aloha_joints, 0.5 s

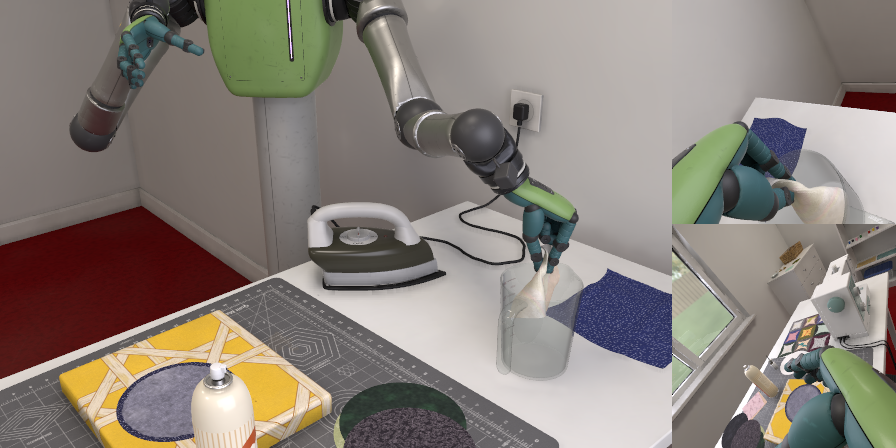R joints 38 22 -31 140 18 -88 112, 487 -29 451, 42 84 -35, 88 -47 -7, 96, tips 15 -12 123, 21 106 124, 4 106 125, -13 107 122, -28 104 102. L joints 47 23 10 56 -29 -97 75, 595 590 177, 3 1 -100, 24 -97 0, 0, tips 9 -40 125, 17 -50 125, 6 -46 63, -11 -44 55, -22 -42 51. Camera 1542 528 661, -88 -24 -41, -24 97 -4
[0.826, 0.398, 0.167, 0.972, -0.500, -1.696, 1.315, 0.00, 0.009, -0.040, 0.125, 0.017, -0.050, 0.125, 0.006, -0.046, 0.063, -0.011, -0.044, 0.055, -0.022, -0.042, 0.051, 0.668, 0.387, -0.549, 2.441, 0.314, -1.531, 1.948, 1.00, 0.015, -0.012, 0.123, 0.021, 0.106, 0.124, 0.004, 0.106, 0.125, -0.013, 0.107, 0.122, -0.028, 0.104, 0.102]

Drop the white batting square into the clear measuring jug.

[0.800, 0.375, 0.169, 0.869, -0.505, -1.586, 1.396, 0.00, 0.017, -0.062, 0.116, 0.021, -0.029, 0.115, 0.006, -0.045, 0.063, -0.011, -0.044, 0.055, -0.022, -0.043, 0.050, 0.668, 0.388, -0.548, 2.441, 0.314, -1.530, 1.948, 1.00, 0.015, -0.012, 0.123, 0.021, 0.106, 0.124, 0.004, 0.106, 0.125, -0.013, 0.107, 0.122, -0.028, 0.104, 0.102]
